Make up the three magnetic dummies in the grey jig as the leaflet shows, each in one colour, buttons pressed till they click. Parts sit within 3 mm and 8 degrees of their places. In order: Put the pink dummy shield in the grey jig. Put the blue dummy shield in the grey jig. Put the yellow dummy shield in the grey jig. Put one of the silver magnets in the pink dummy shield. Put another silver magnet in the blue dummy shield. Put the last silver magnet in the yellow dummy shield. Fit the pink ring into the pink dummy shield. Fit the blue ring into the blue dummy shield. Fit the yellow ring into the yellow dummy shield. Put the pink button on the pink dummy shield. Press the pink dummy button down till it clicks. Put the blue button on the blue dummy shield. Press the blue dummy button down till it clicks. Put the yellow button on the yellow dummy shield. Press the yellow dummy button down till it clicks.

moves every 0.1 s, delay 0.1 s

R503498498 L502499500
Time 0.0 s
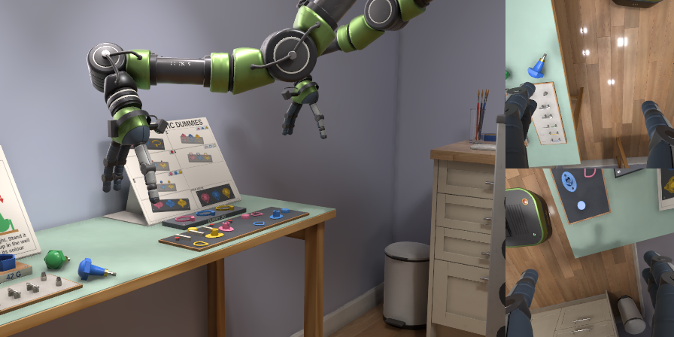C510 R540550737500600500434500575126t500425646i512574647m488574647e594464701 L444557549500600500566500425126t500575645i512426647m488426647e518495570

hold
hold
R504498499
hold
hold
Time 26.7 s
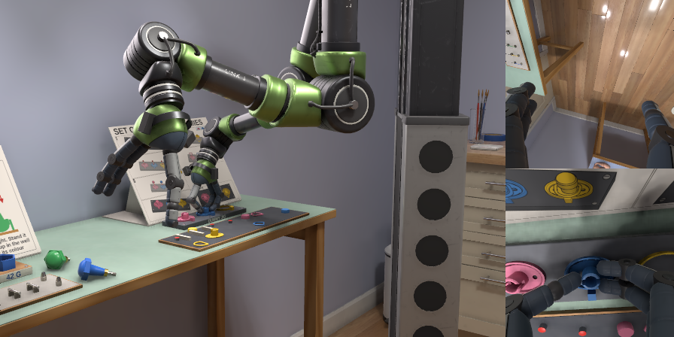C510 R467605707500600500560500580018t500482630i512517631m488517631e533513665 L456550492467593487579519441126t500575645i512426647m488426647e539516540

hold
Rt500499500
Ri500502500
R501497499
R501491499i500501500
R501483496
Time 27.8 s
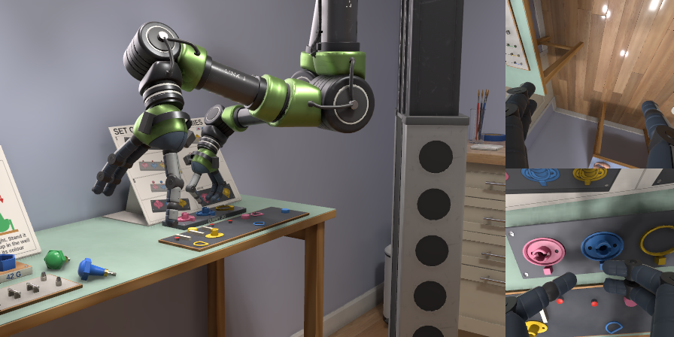C510 R468595698500600500562500578028t500477630i512522631m488522631e539515658 L456550492467593486579519441126t500575645i512426647m488426647e539516540

R511498439500508501500
R511499439500508500500
R511500439499508500500
R511500439499508500500
R511502443499507501500
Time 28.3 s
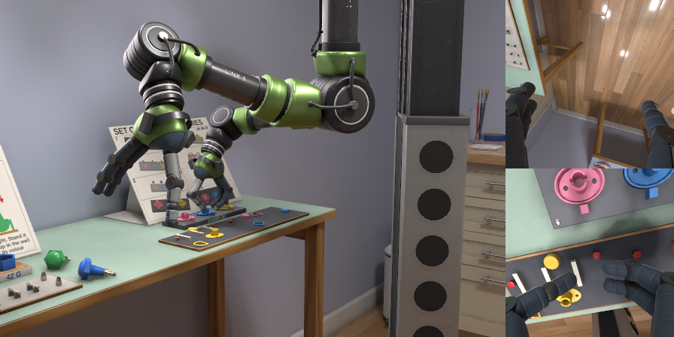C510 R473595670501600500571499570028t500477630i512522631m488522631e557516644 L456550492467593487579519441126t500575645i512426647m488426647e539516540

R510504449500506501500
R508508461500504501500
R505512476
R503512488
R502508496499501500500
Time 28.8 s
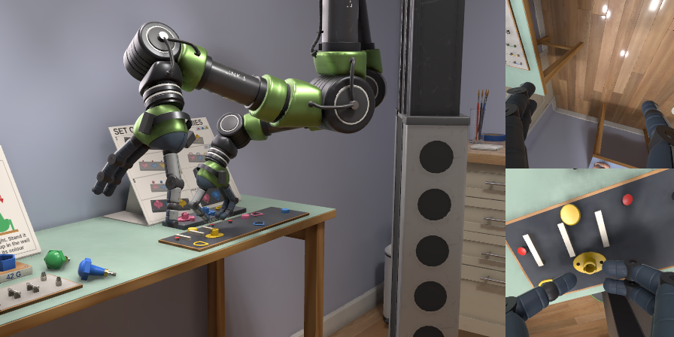C510 R476598652500600501576499565028t500477630i512522631m488522631e568514643 L456550492467593487579520441126t500575645i512426647m488426647e538516540

R501503499
hold
hold
R501503500
R501508500
R500513501
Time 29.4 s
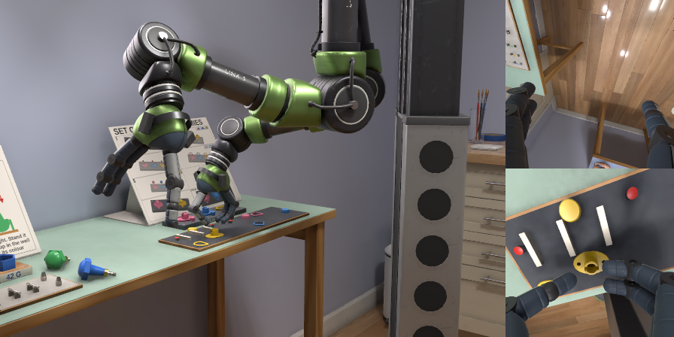C510 R476600651500600500577500564028t500477630i512522631m488522631e568514644 L456550492467593487579519441126t500575645i512426647m488426647e538516540

R500515501
R500513501
R502510500
R502506500
hold
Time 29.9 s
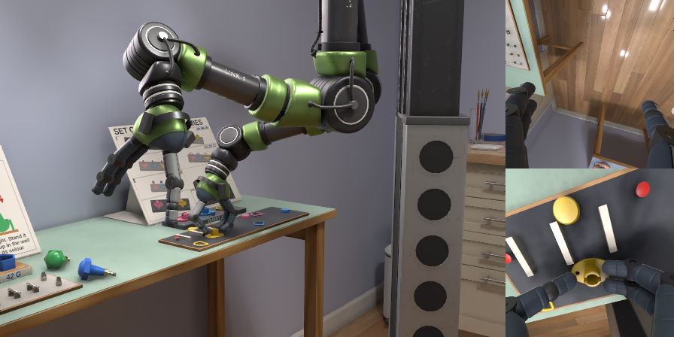C510 R476605651500600500577500564028t500477630i512522631m488522631e566515644 L456550492467593487579519441126t500575645i512426647m488426647e539516540

R501500500
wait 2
Rt500505500i500495500m500495500
hold
Rt500505500i500495500m500495500
Rt500505500i500495500m500494500
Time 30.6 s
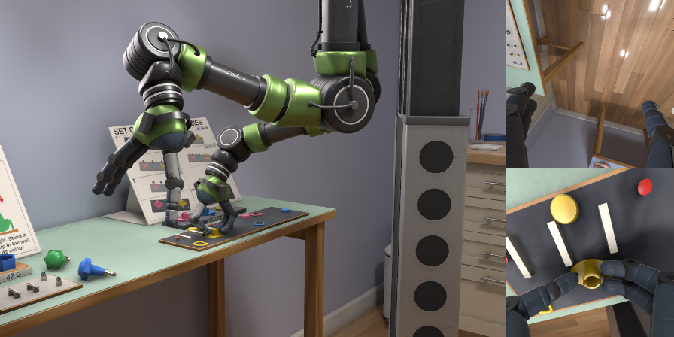C510 R476606651500600500577500564022t500480630i512519631m488519631e566515644 L456550492467593487579519441126t500575645i512426647m488426647e538516540

Rt500505500i500495500m500495500
Rt500505500i500495500m500494500
Rt500501500i500495500m500499500
Rt500502499i500499499m500498499
Rt500504497i500498498m500497498
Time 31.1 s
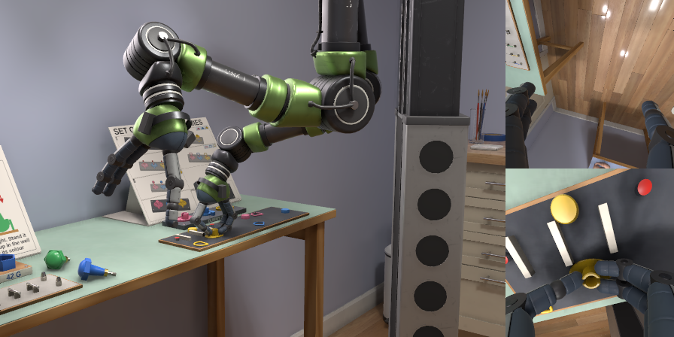C510 R476606651500600500577500564012t500485630i512514632m488514632e566515644 L456550492467593487579519441126t500575645i512426647m488426647e538516540

Rt500505496i500498497
Rt500506497i500496498m500496498
Rt500505498
hold
hold
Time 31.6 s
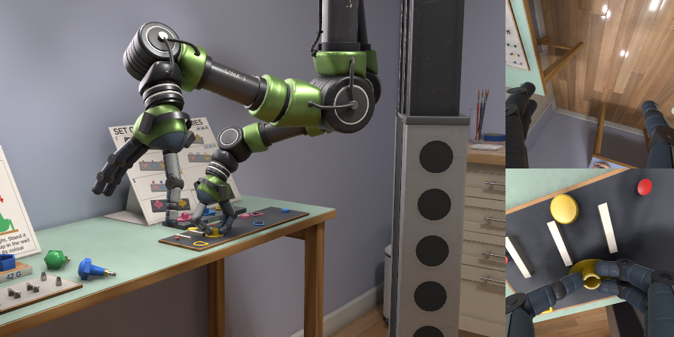C510 R476606651500600500577500564011t500486629i512514631m488514631e566515644 L456550492467593487579519441126t500575645i512426647m488426647e538516540

R501494500
R501486501
R501475506500499501500
R502468515
R503473533500498500500
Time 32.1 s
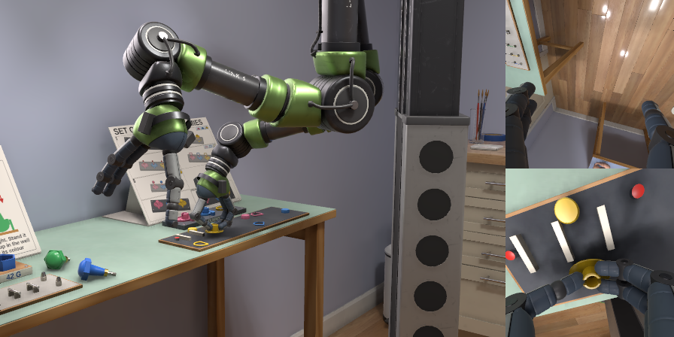C510 R476602652500600500576500564011t500486629i512514631m488514631e567514644 L456550492467593487579519441126t500575645i512426647m488426647e538516540

R503484551500497500500
R503493562500496500500
R503498566500495500500
R504500568500494499500
R505500568500494499500
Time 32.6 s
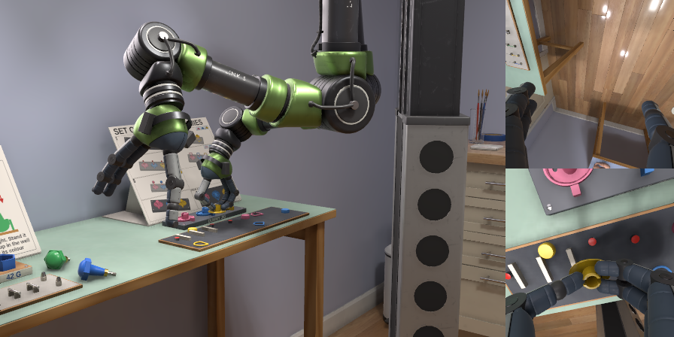C510 R477594673499600500573501568011t500486629i512514631m488514631e561515641 L456550492467593487579520441126t500575645i512426647m488426647e539516540

R505500568501494499500
R504499567501495500500
R504499567501495500500
R504500566501495500500
R504503561501496499500
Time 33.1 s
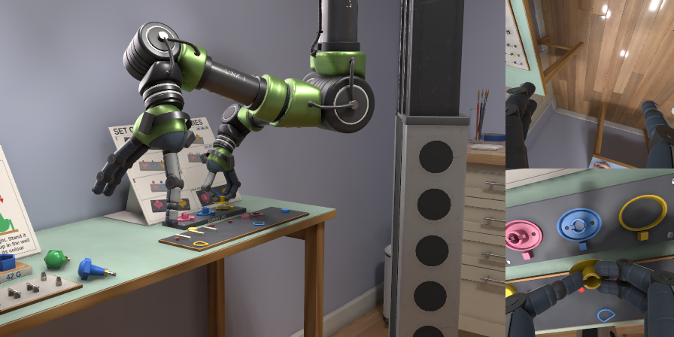C510 R478595703499600499567501574011t500486629i512514631m488514631e545516653 L456550492467593487579520441126t500575645i512426647m488426647e539516540

R504506552500497499500
R503511535
R502514519
R501512506
hold
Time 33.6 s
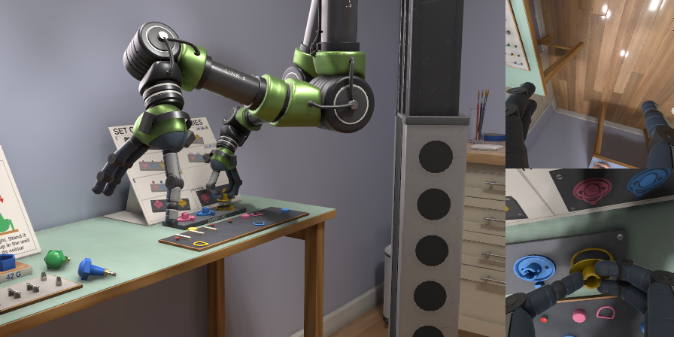C510 R480599723500600499564501577011t500486629i512514631m488514631e535512670 L456550492467593487579519441126t500575645i512426647m488426647e539516540

hold
hold
hold
R501504500t500503499i500495497m500495497
R501508499
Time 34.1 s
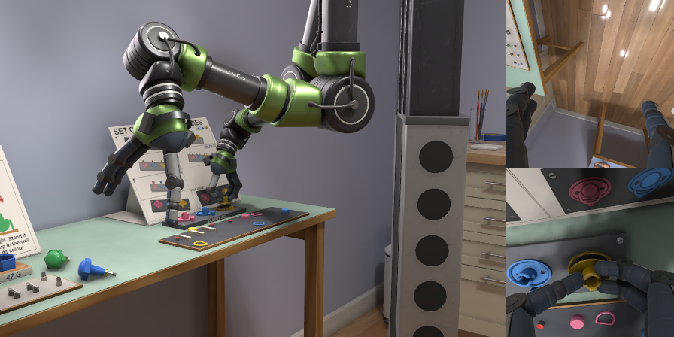C510 R479600724500600500564500577011t500486629i512514631m488514631e535512671 L456550492467593487579519441126t500575645i512426647m488426647e539516540

R501511499
R501509499
R500506500
hold
hold
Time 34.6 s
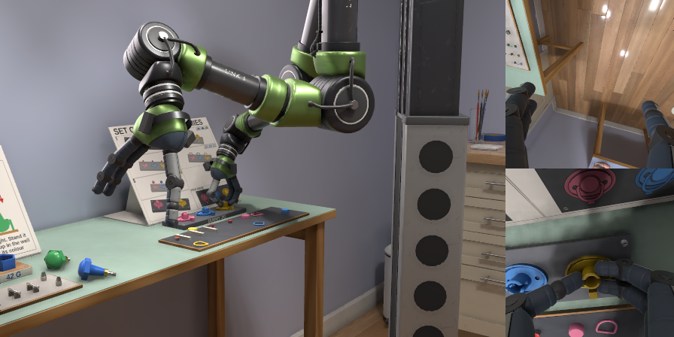C510 R479604724500600500564500577011t500486630i512514631m488514631e534512672 L456550492467593487579519441126t500575645i512426647m488426647e539516540

hold
Rt500503499i500497499m500496498
Rt500501500i500499500m500499500
Rt500499500i500501500m500501500
Rt500498500i500502500m500502500
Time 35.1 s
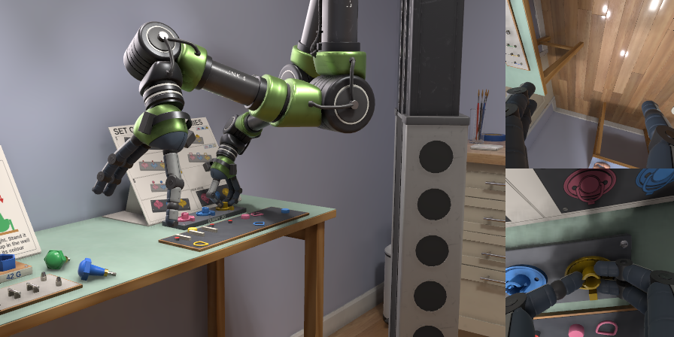C510 R479604724500600500564500577011t500485630i512513631m488514631e534511673 L456550492467593487579519441126t500575645i512426647m488426647e539516540

Rt500496500i500504500m500504500
Ri500504500m500504500
Rt500497500
hold
R501498499
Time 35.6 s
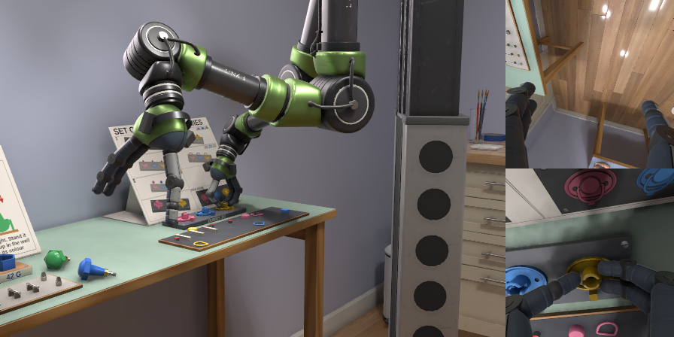C510 R479604724500600500564500577020t500481630i512518631m488519631e534511673 L456550492467593487579519441126t500575645i512426647m488426647e539516540

R501492499t500500499m500500499
R501485498500498500500
R500477492499493500500
R499474483499486500500
R497479471498476500500
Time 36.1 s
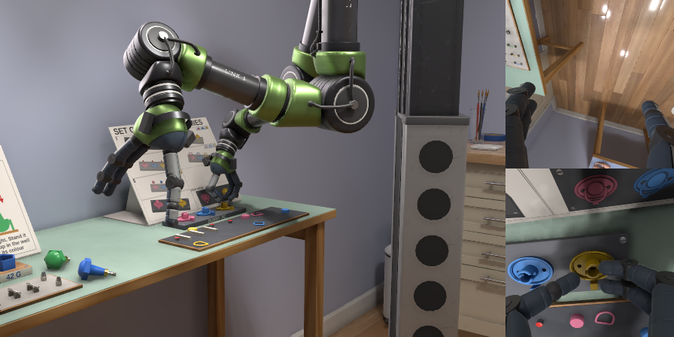C510 R479599722500600499560501580020t500481629i512518631m488519630e535512671 L456550492467593487579519441126t500575645i512426647m488426647e539516540

R496488463498467500500
R495495459497460499500
R495498459497457498500
R495499460496455498500
R495499461497455498500
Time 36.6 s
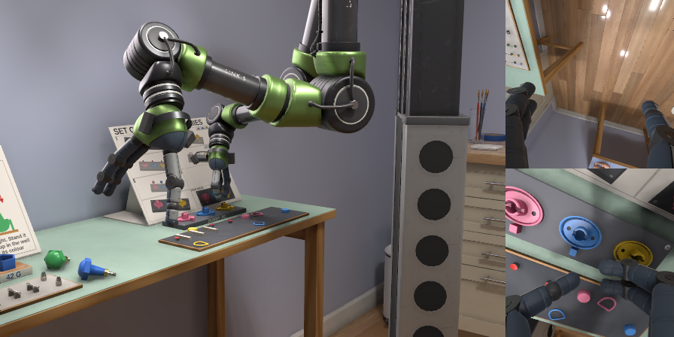C510 R477595706503600497510503599020t500481629i512518631m488519630e534513666 L456550492467593487579519441126t500575645i512426647m488426647e539516540

R496500461502455501500
R497499460507455506500
R498500458508456508500
R497500457508457506500
R496506460505462502500
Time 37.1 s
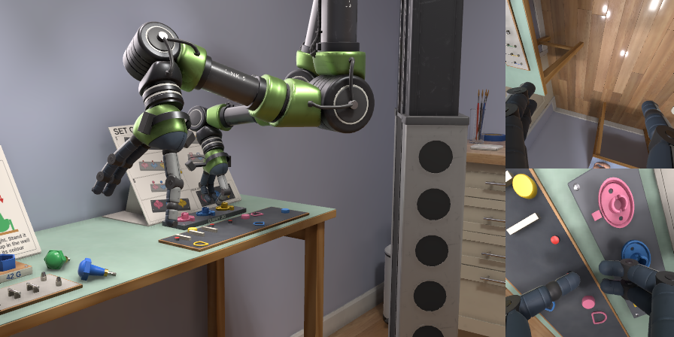C510 R475595688498600504444495582020t500481629i512518631m488519630e536515657 L456550492467593487579519441126t500575645i512426647m488426647e539516540

R496512466502468497500
R496518479499478493500
R498519490497488491500
R499513497497495493500
hold
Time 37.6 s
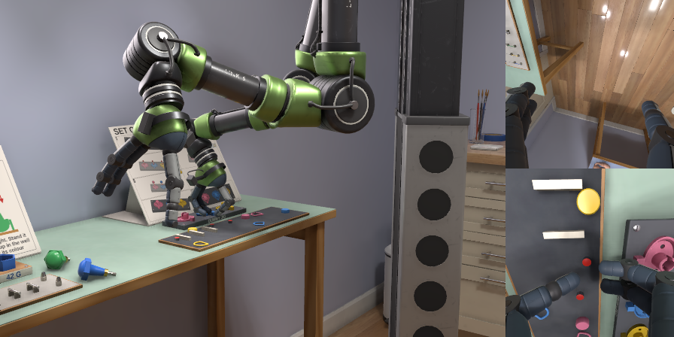C510 R473601677502600505416499555020t500481629i512518631m488519630e534515654 L456550492467593487579519441126t500575645i512426647m488426647e539516540

hold
hold
hold
R501505500499500497500t500502500i500498499m500497500
R501509501498500493500t500502499m500499500
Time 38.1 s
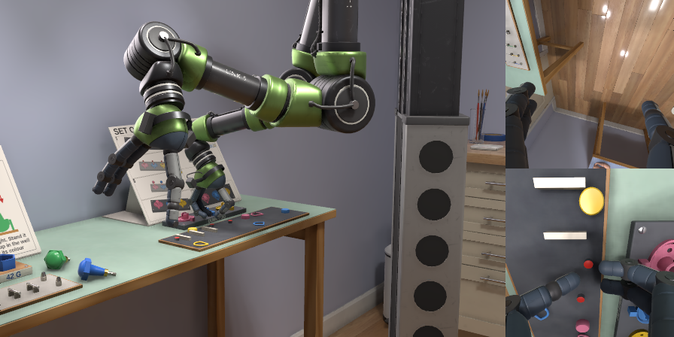C510 R474602677504600504416502554020t500481629i512518631m488519630e531514655 L456550492467593487579520441126t500575645i512426647m488426647e539516540

R501511501498500493500t500502500i500498500m500498500
R501509501498500495500i500499500
R502506500t500499500i500501500m500500501
Rt500502499i500499499m500498499
Rt500500501i500499500m500499500
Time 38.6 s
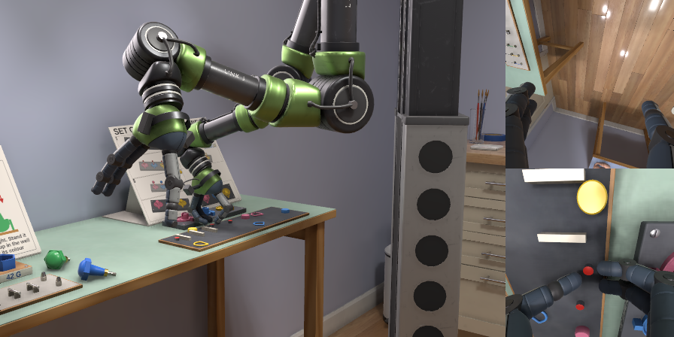C510 R474606677512599501416510554017t500482629i512517630m488517631e524512658 L456550492467593487579519441126t500575645i512426647m488426647e539516540

R501499500500500500500
Rt500500501i500500501
Rt500504500i500497500m500496500
R500500500t500505499i500495500m500495500
Rt500505500
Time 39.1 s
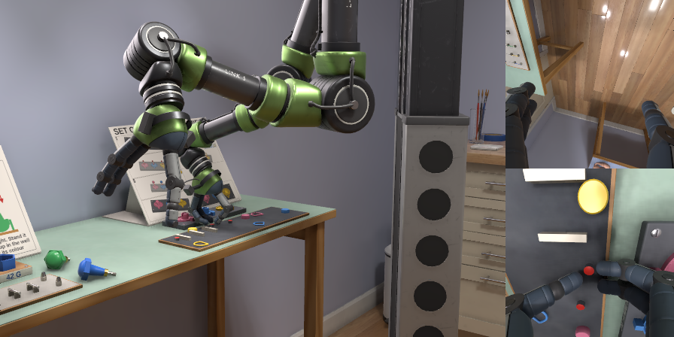C510 R474606677513599501416510554013t500485630i512515630m488514630e523512658 L456550492467593487579519441126t500575645i512426647m488426647e539516540

Rt500505500i500495500m500495500
Rt500505500i500495500m500495500
Rt500505500i500495500m500495500
Rt500505500i500498500m500495500
Rt500501499i500499499m500500499
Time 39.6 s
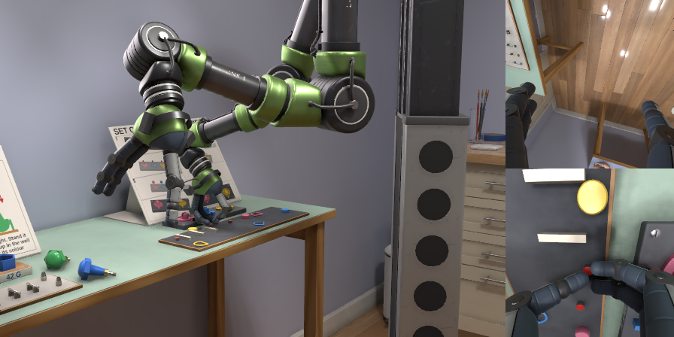C510 R474606677512599501416510554001t500490630i512510631m488507630e523512658 L456550492467593487579520441126t500575645i512426647m488426647e539516540

Rt500502498i500498498
Ri500497498m500501500
hold
hold
R501493500501500504500
R501485500503499508500
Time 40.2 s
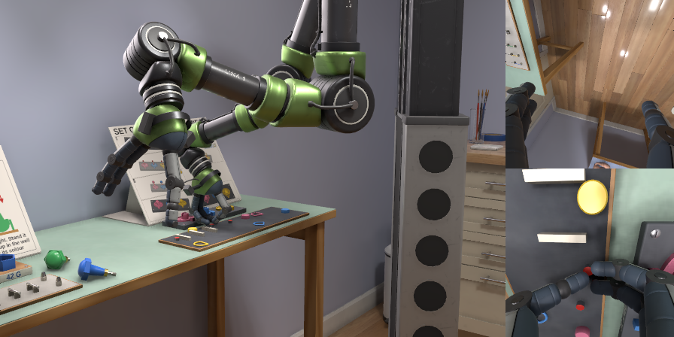C510 R474606677513599501416510554001t500491630i512510631m488507630e523512658 L456550492467593487579519441126t500575645i512426647m488426647e539516540

R499475502506493513500
R495470505508484515500
R486474511507472510500
R476483516506462502500
R468493521502456490500
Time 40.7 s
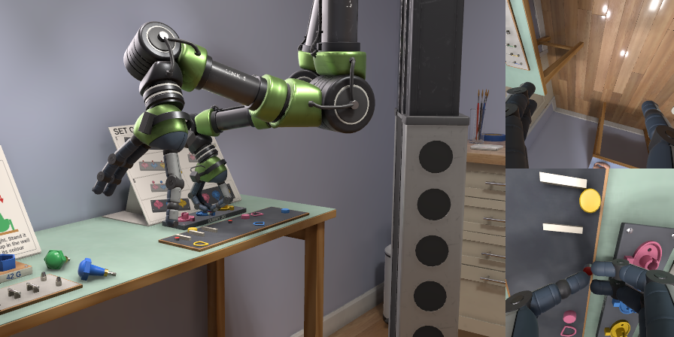C510 R471596679495599510408491539001t500491630i512510631m488507630e536515653 L456550492467593487579520441126t500575645i512426647m488426647e539516540

R466498522500455482500
R467499522499458483500
R471500520499464489500
R479504515500474495500
R486507510500485499500
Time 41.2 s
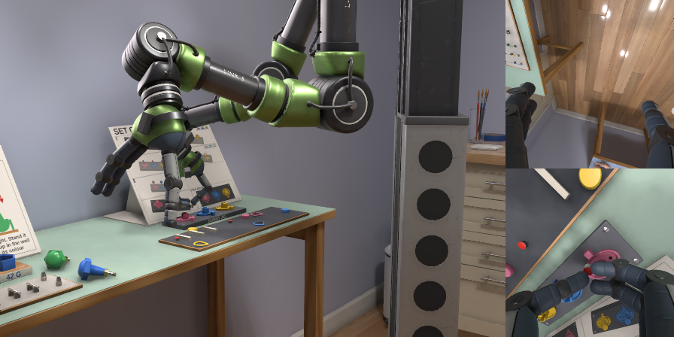C510 R457595689506599510403509476001t500491630i512510631m488507630e514509658 L455550492467593487579519441126t500575645i512426647m488426647e539516540

R493506505501493500500
hold
hold
hold
R501500500
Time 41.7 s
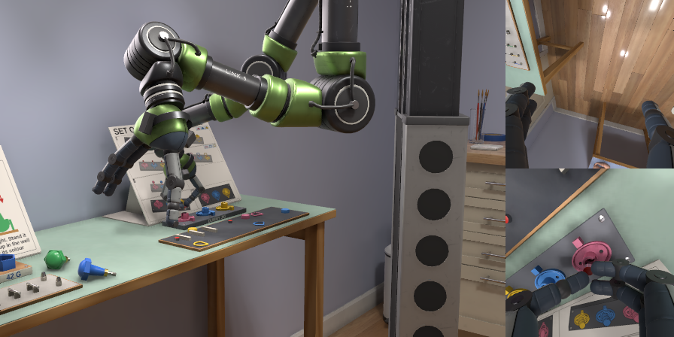C510 R453597691507599511408510463001t500491630i512510631m488507630e508506659 L456550492467593487579520441126t500575645i512426647m488426647e539516540

hold
R502503500
R502506500
R501508500
R501507500
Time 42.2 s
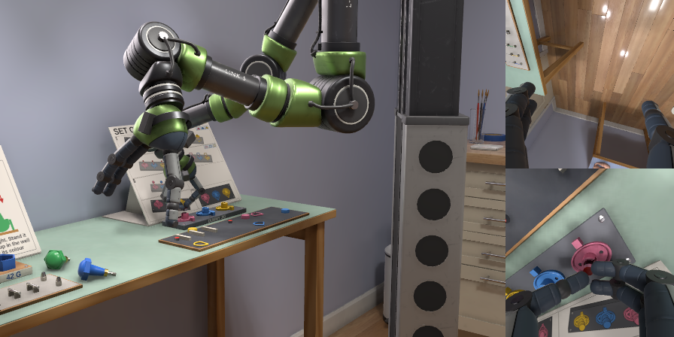C510 R453598691506599512408510463001t500491630i512510631m488507630e508505659 L456550492467593487579520441126t500575645i512426647m488426647e539516540

hold
hold
hold
Rt500501499i500498499
Ri500499500
Rt500499500i500501500m500501500
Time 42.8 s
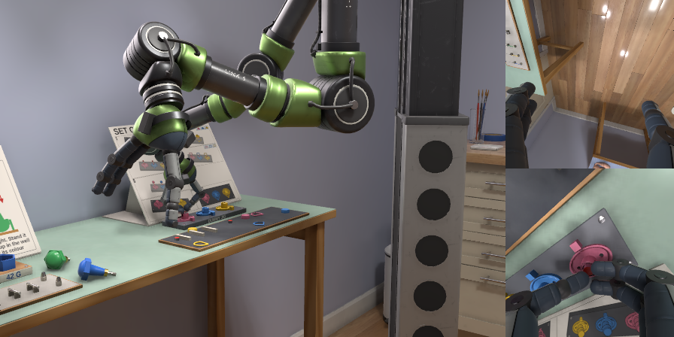C510 R453600691506599512408510463001t500491630i512510631m488507630e506505659 L456550492467593487579519441126t500575645i512426647m488426647e539516540

Rt500497500i500503500m500503500
Rt500495501i500504500m500504500
Rt500493500i500506500m500508500
Ri500504500
hold
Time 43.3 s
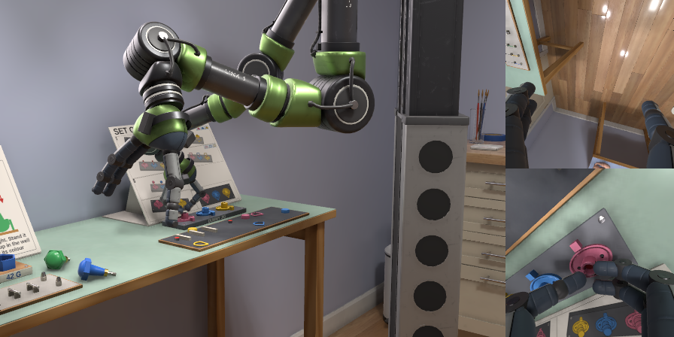C510 R453600691506599512408510463008t500487630i512513631m488511630e506505659 L456550492467593487579519441126t500575645i512426647m488426647e539516540

hold
R501500500
R501499500
R501493499
R501487496499499500500
R501484486500494500500
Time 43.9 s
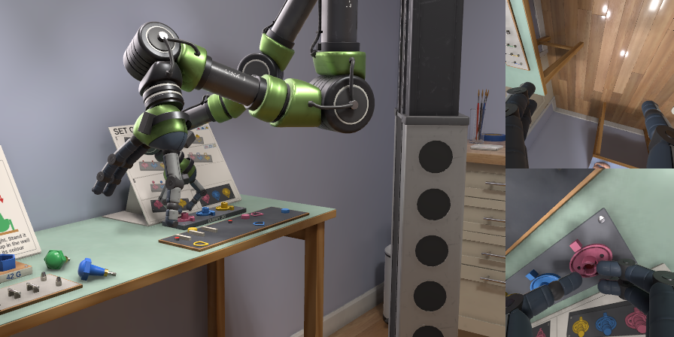C510 R453600691506599512408510463015t500483629i512516631m488516630e507505659 L456550492467593487579519441126t500575645i512426647m488426647e539516540

R501485474500487500500
R502490463500476500500
R502495457500467500500
R502498456500461500500
R501499457500458501500
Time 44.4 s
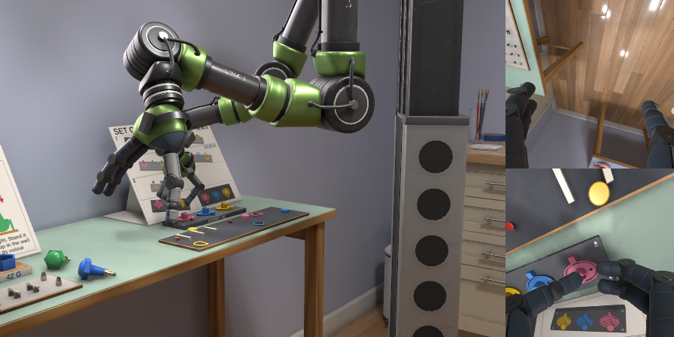C510 R453595680504599513420510441015t500483629i512516631m488516630e517510652 L456550492467593487579519441126t500575645i512426647m488426647e539516540

R501500459500456501500
R501500461500455500500
R501500462500455500500
R501499461499456500500
R502500460499457500500
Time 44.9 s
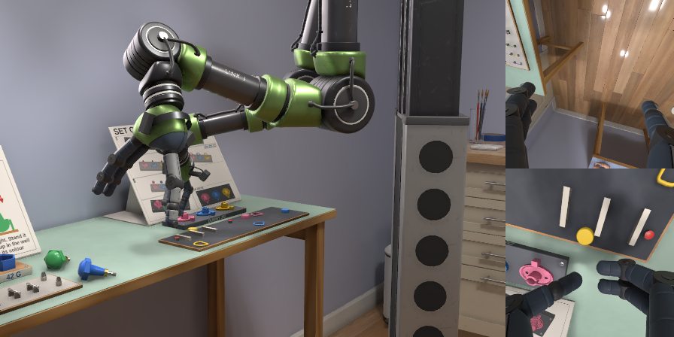C510 R453595661495599512475511404015t500483629i512516631m488516630e533515646 L456550492467593487579519441126t500575645i512426647m488426647e539516540

R502501459500458501500
R501507462500462501500
R501512467499468501500
R500517478499479500500
R501519489499488500500
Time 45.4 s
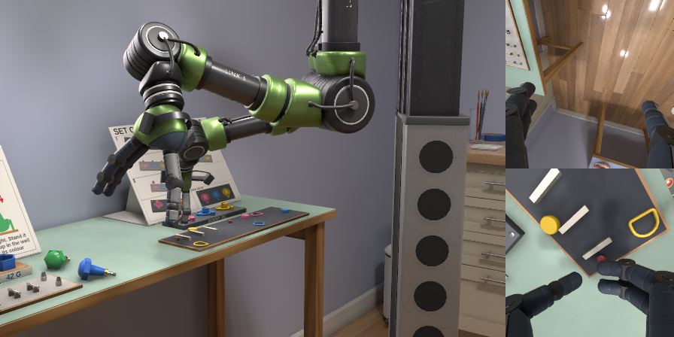C510 R453597644489599507535510407015t500483629i512516631m488516630e544516646 L456550492467593487579520441126t500575645i512426647m488426647e539516540

R501513497
hold
R501501500
R501500500
hold
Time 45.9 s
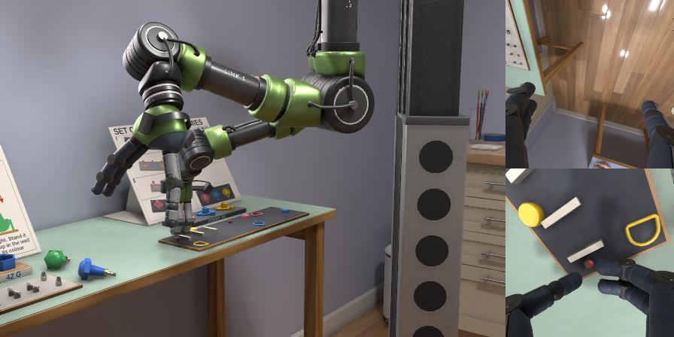C510 R453602641489599505545510411015t500483629i512516631m488516630e544516646 L456550492467593487579519441126t500575645i512426647m488426647e539516540

R501500500500499500500
R501504501
R500509501
R500511501
R500510501
R500506501
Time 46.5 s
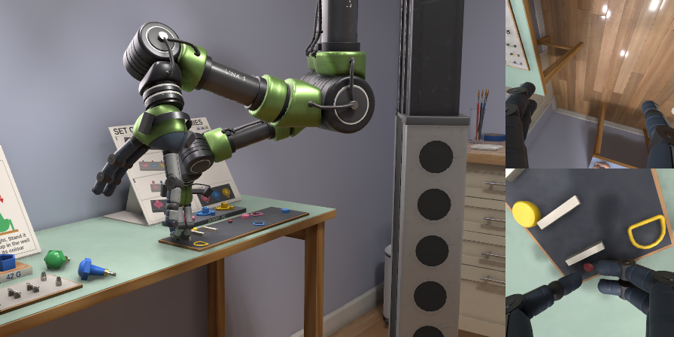C510 R453604641489599505545510411015t500483629i512516631m488516630e543516646 L456550492467593487579519441126t500575645i512426647m488426647e539516540

hold
hold
hold
Rt500505500i500495499m500495500
hold
Ri500495500
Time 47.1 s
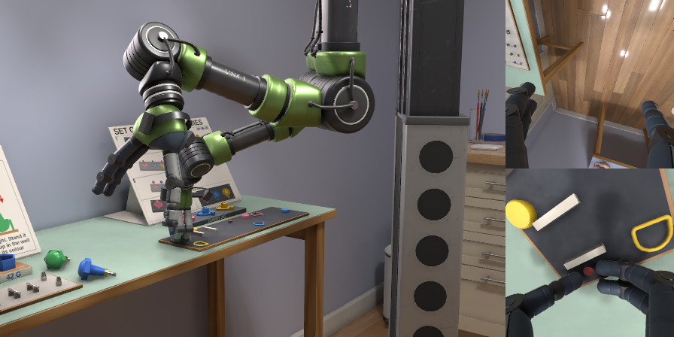C510 R452606641489599505545510411012t500485629i512514631m488514630e542516646 L456550492467593487579520441126t500575645i512426647m488426647e539516540

Rt500505500i500495500m500495500
Rt500505500i500495500m500495500
Rt500505500i500495500m500495500
Rt500501500i500499500m500495500
R501500500t500502498i500498498m500500499
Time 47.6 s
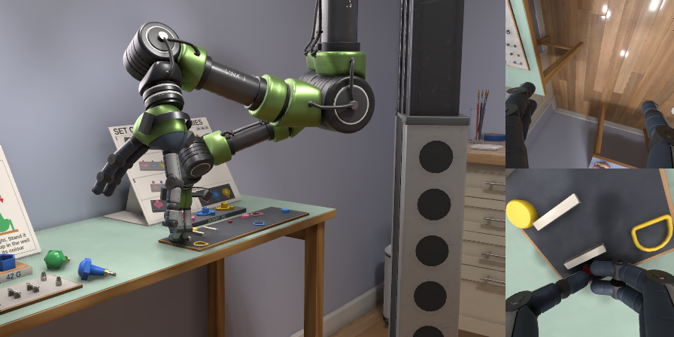C510 R452606641489599505545510411001t500490630i512510632m488507630e542516646 L456550492467593487579520441126t500575645i512426647m488426647e539516540

hold
Rt500503498i500496498m500500499
Rt500503499
hold
hold
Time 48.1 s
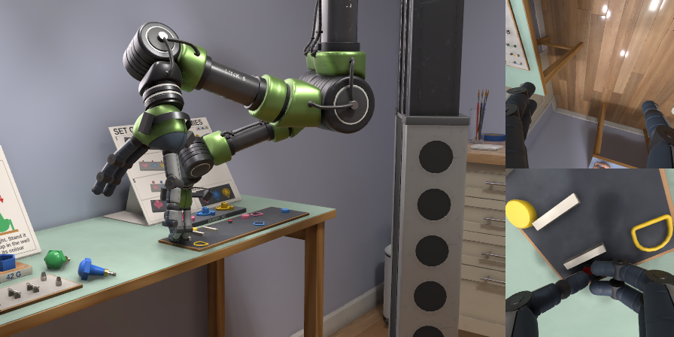C510 R452606641489599505545510411000t500491629i512510631m488506629e542516645 L456550492467593487579519441126t500575645i512426647m488426647e539516540

hold
R501493500
R501486501500501501500
R502475505500505501500
R504470512500511500500
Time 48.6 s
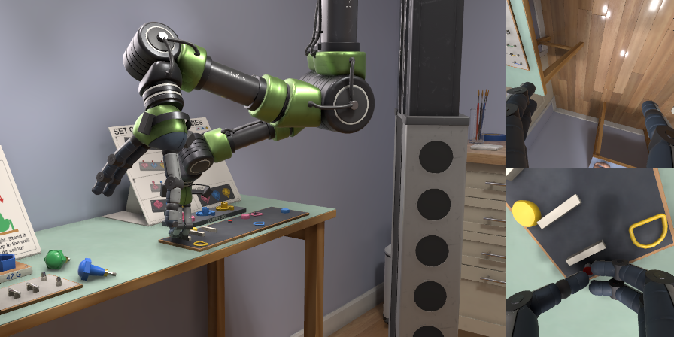C510 R452603641488599505545510411000t500491630i512510632m488506629e543516646 L456550492467593487579519441126t500575645i512426647m488426647e539516540

R506474525500521500500
R508483537500529500500
R509492544500535500500
R510497545500538500500
R510500544500540499500
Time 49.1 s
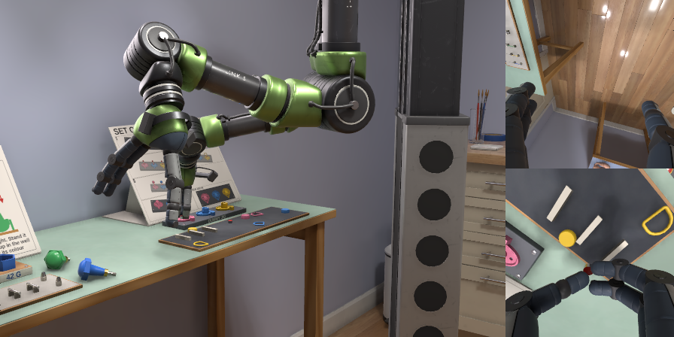C510 R455595655490599509508509401000t500491630i512510632m488506629e544516647 L456550492467593487579520441126t500575645i512426647m488426647e539516540

R510500543501541499500
R509499542501542499500
R509499541501542500500
R509499541500542500500
R509499542500542500500
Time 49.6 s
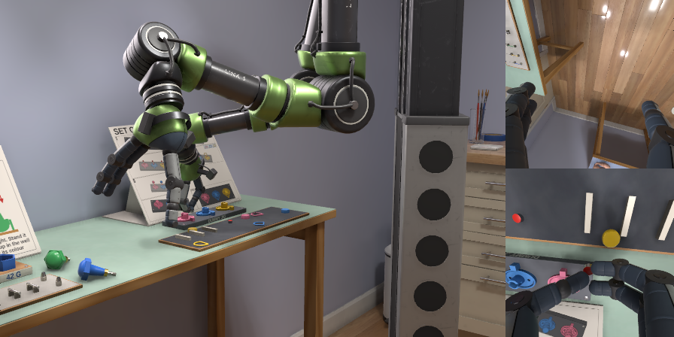C510 R459595674498599512447509416000t500491630i512510632m488506629e534515648 L456550492467593487579520441126t500575645i512426647m488426647e539516540

R509499543500542499500
R510499544500541499500
R510499545500540499500
R510499546500538500500
R510500545501533500500
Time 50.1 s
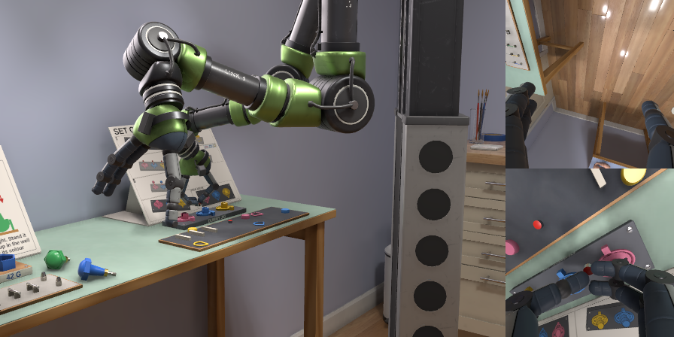C510 R463595693506599510407509464000t500491630i512510632m488506629e522512656 L456550492467593487579520441126t500575645i512426647m488426647e539516540

R510502541501527500500
R508505531500518500500
R506508521500511500500
R503506511
hold
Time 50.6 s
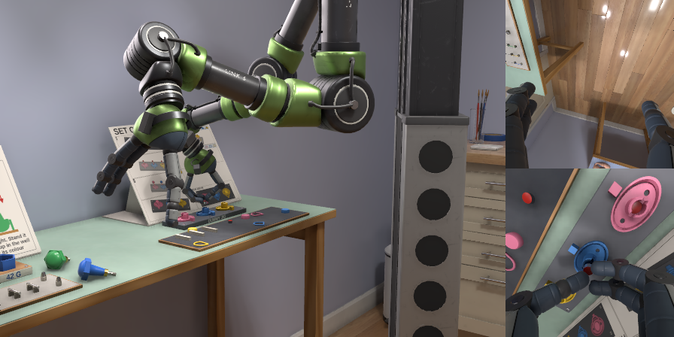C510 R466597708509599508401510496000t500491630i512510632m488506629e514507666 L456550492467593487579519441126t500575645i512426647m488426647e539516540

R501500500
hold
hold
hold
R501503500
R501506500
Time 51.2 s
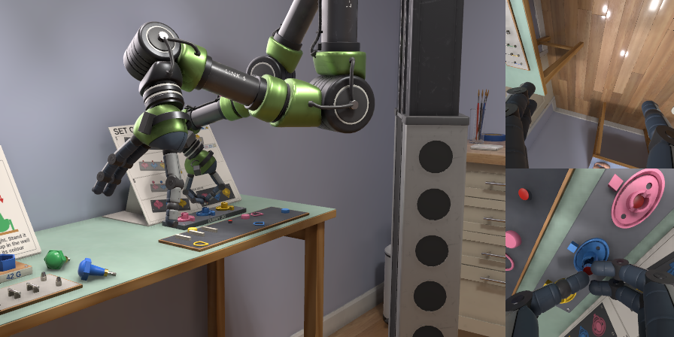C510 R467597709509599508401510497000t500491630i512510632m488506629e513506667 L456550492467593487579519441126t500575645i512426647m488426647e539516540

R501508500
R501507500
hold
hold
hold
